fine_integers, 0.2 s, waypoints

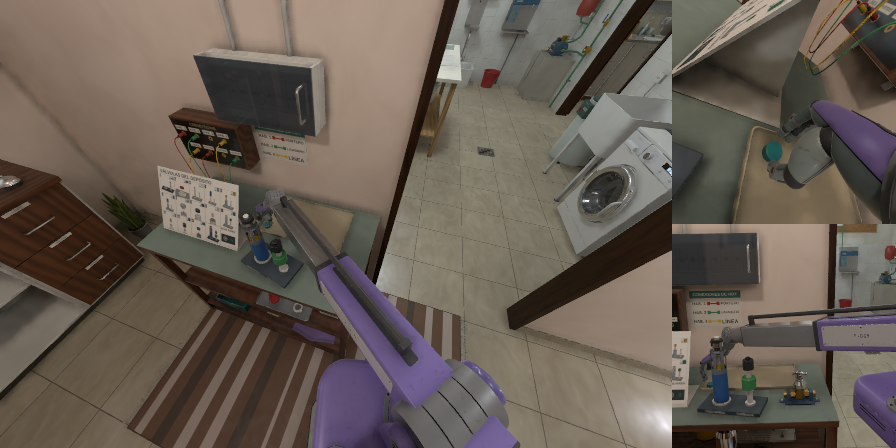R 737 559 43, 0 -1 -100, 58 81 -1, 38, tips 15 21 122, 24 74 123, 6 74 123, -8 32 78, -19 32 71. Base. Head 4 49. Camera 34 178 863, 65 4 -76, 7 -100 0
73715,55886,4286,9570,29892,-104,3804,1498,2102,12200,2356,7369,12332,631,7442,12307,-836,3163,7787,-1863,3200,7073,0,0,0,679,8558

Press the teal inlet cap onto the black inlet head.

73809,55772,2159,9642,29856,-76,3849,1506,2046,12198,2354,7271,12330,631,7489,12259,-840,3148,7827,-1836,3221,7119,-5,-17,0,671,8560
